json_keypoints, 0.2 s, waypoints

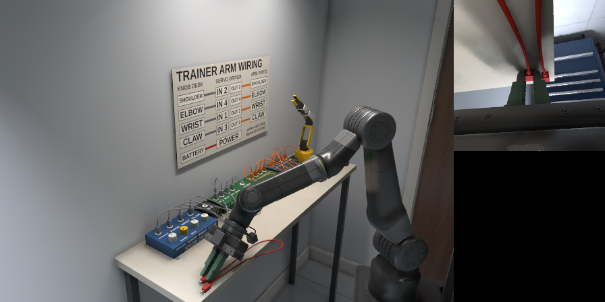R 558 366 837, 32 62 -71, -89 46 0, 11. Base. Camera 247 1079 1463, 32 -89 -34, -94 -33 -1
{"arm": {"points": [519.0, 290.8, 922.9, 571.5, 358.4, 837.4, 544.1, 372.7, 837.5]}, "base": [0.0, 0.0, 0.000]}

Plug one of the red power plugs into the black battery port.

{"arm": {"points": [519.7, 289.3, 931.3, 569.0, 358.5, 846.0, 551.4, 368.0, 845.9]}, "base": [-0.6, -0.2, 0.000]}
